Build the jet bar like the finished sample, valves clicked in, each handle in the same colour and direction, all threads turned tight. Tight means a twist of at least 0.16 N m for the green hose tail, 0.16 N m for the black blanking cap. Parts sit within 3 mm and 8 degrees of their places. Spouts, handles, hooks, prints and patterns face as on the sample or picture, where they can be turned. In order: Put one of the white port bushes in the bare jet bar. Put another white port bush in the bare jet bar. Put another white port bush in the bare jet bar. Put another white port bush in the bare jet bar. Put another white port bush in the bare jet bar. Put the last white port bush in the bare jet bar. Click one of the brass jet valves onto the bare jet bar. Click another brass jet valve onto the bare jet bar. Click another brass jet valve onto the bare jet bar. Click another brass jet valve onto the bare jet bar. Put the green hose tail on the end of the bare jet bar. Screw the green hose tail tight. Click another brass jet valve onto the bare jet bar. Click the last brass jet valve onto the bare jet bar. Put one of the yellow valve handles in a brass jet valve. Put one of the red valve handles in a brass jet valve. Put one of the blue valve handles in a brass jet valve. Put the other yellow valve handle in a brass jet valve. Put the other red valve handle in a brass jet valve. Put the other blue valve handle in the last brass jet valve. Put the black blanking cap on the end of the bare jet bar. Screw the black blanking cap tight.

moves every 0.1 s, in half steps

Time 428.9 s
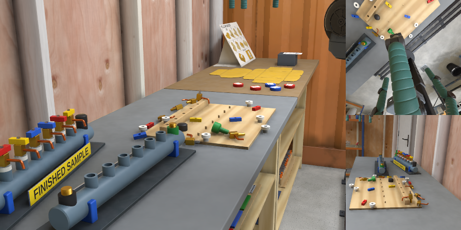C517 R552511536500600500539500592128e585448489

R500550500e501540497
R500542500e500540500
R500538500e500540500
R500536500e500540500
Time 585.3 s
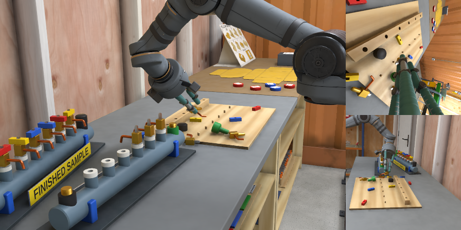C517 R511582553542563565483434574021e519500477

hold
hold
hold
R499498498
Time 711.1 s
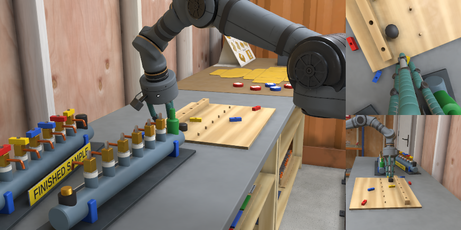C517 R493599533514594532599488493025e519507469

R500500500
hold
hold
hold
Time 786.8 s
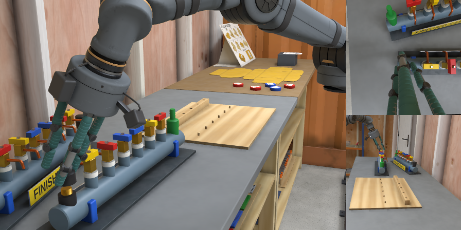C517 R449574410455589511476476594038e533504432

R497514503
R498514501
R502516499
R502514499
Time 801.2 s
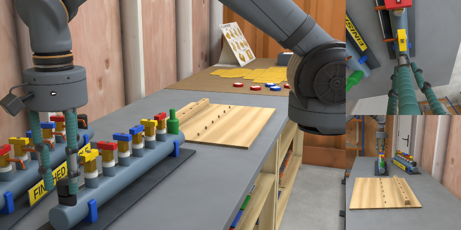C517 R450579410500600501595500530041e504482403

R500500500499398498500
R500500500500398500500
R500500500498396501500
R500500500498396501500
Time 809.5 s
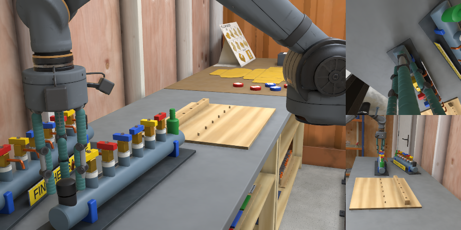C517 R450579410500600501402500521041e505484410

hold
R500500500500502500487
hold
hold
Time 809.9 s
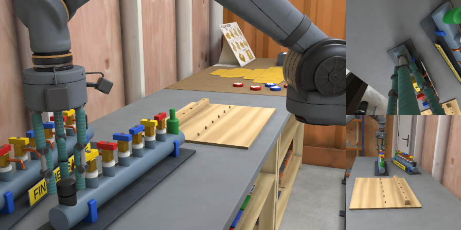C517 R450579410500600500402500520037e505484410

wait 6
R500502500
hold
R501502502
hold
hold
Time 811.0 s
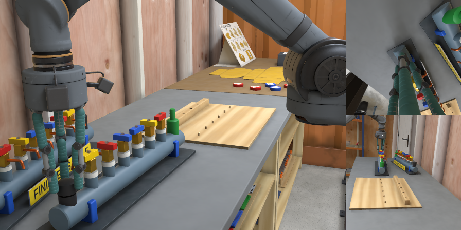C517 R450579410500600500402500520032e505484410

R501502502500544500500
R501502502500588500500
R501502502500602500500
R500502500500602500500
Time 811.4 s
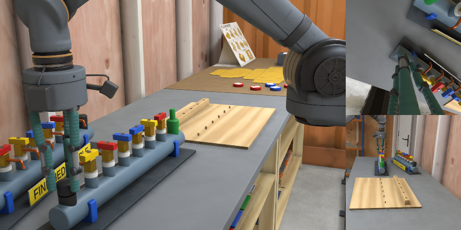C517 R450579410500600500425500566032e505484409

R501502502500604500500
R501502502500604500500
R501502502500604500500
R501502502500604500500
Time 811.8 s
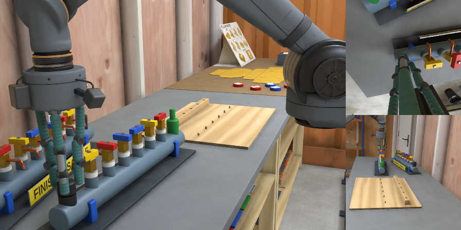C517 R450579410500600500495500600032e504483408

R501502502500604500500
R501502502500604500500
R501502502500604500500
R501500502502602499500
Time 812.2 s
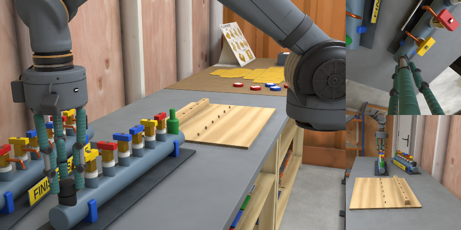C517 R450579410500600500568500574032e504483406

R501500502502602499500
R501500502500604500500
R501500502500604500500e499502484
R501500502502604499500
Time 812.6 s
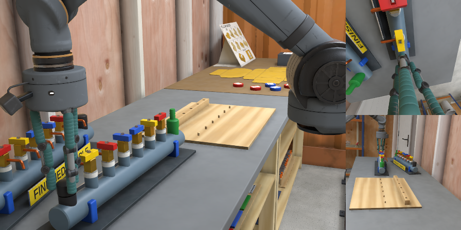C517 R450579410500600500600500504032e504483403

R501500502502604499500
R501500502502604499500
R501500502502604499500
R501500502502602499500
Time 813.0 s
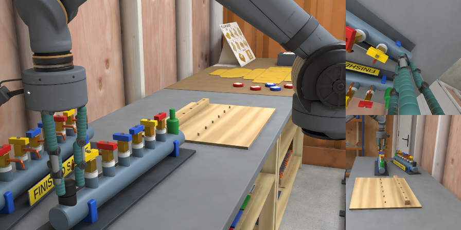C517 R450579410500600500573500432032e504484401

R501500502502602499500
R501500502500604500500
R501500502500604500500
R501500502502596499500
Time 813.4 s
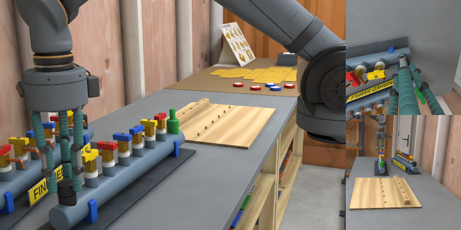C517 R450579410500600500503500400032e504484399

R501500502502560499500
hold
hold
R501500502500500500500
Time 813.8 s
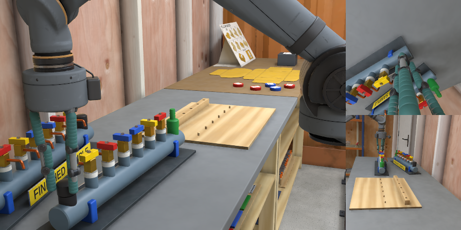C517 R450579410500600500477500403032e504485398

hold
hold
R501500502502498499510
R501500502502498499509
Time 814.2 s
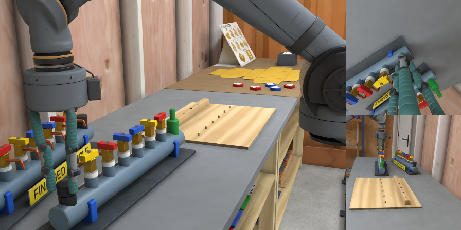C517 R450579410500600500476500403033e504485398

hold
hold
R499500498500492500500
R501500497500456500500
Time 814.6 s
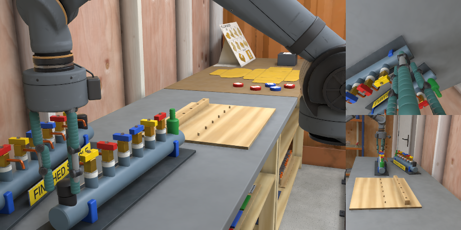C517 R450579410500600501479501402041e504485398

R500500500499418498500
R500500500499400498500
R500500500498396501500
R499498498498396501500
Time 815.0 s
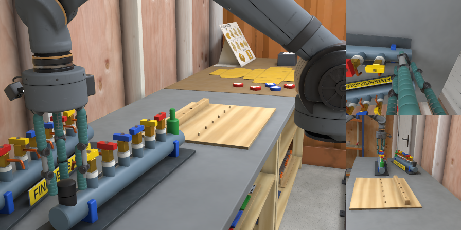C517 R450579410500600500547500412041e504484400

R500498500500396500500
R500500500500396500500
R500502500500398500500
R500500500500398500500
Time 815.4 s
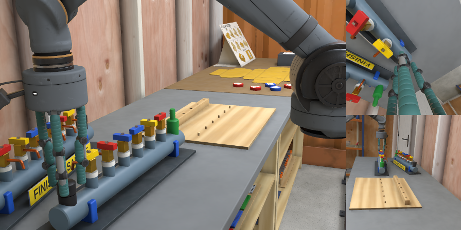C517 R450579410500600501596500471041e504483402

R500500500500396500500
R500500500498396501500
R500500500497396499500
R500500500499398498500
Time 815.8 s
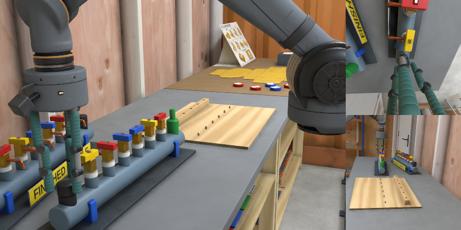C517 R450579410500600500588500548041e504483404

R500500500500398500500
R500500500500396500500
R501500502500396500500
R500500500500396500500
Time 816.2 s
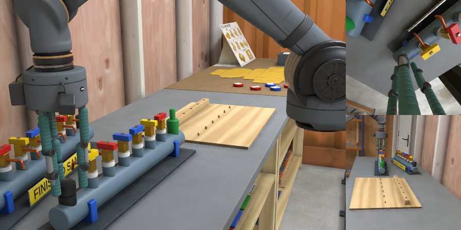C517 R450579410500600501528499596041e504483406

R500500500500396500500
R500500500499398498500
R500500500499398498500
R498500501498396501500
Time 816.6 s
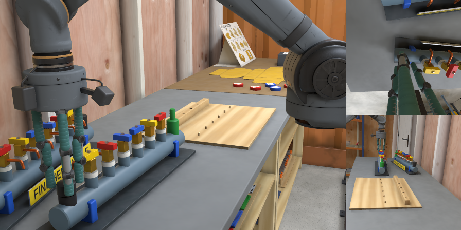C517 R450579410500600501451499587041e504483408

R500500500498396501500
R500500500500396500500
R500500500500404500500
R500500500500440500500
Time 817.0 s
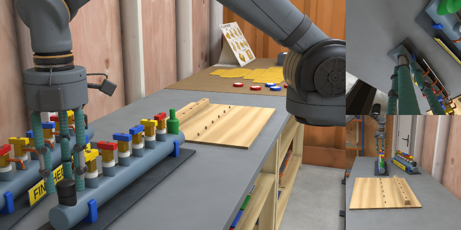C517 R450579410500600500404500529041e505484409

hold
hold
R499500498500502500487
hold
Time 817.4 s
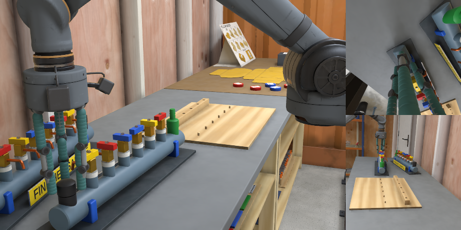C517 R450579410500600500402500520040e505484410

hold
hold
R501500502
hold
hold
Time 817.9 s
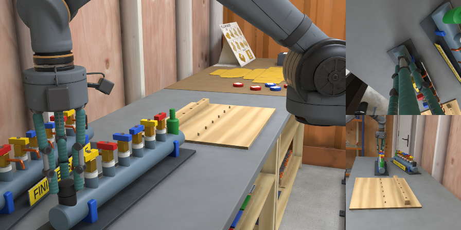C517 R450579410500600500402500520032e505484410

hold
R501500502500544500500
R501500502500588500500
R501500502500602500500
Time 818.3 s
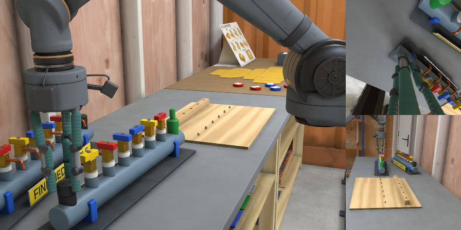C517 R450579410500600500419500559032e505483409

R501500502500602500500
R501500502500604500500
R501500502500604500500
R501500502500604500500
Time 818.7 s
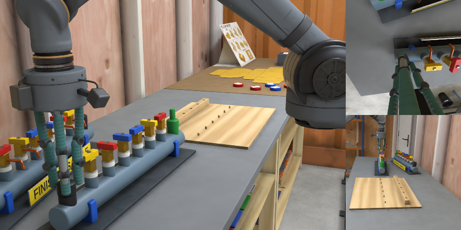C517 R450579410500600501485499599032e505483407

R501500502500604500500
R501500502500604500500
R501500502500604500500
R501500502500604500500
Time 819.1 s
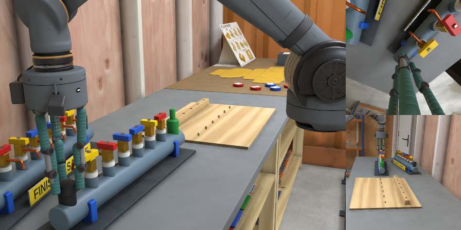C517 R450579410500600501560499580032e504483406

R501500502500604500500
R501500502500604500500
R501500502500602500500
R501500502500602500500
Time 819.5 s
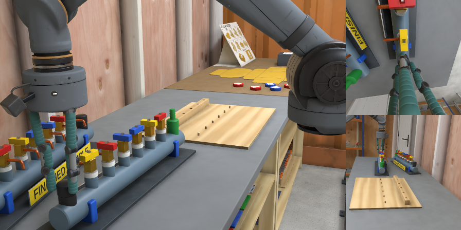C517 R450579410500600500599500514032e504483404

R501500502500604500500
R501498502500604500500
R501498502500604500500
R501498502500604500500
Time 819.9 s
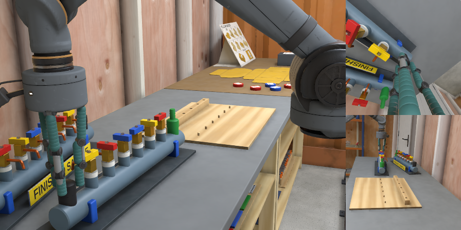C517 R450580410500600500580500440032e504483402

R501498502500604500500
R501498502500604500500
R501498502500604500500
R501498502502604499500
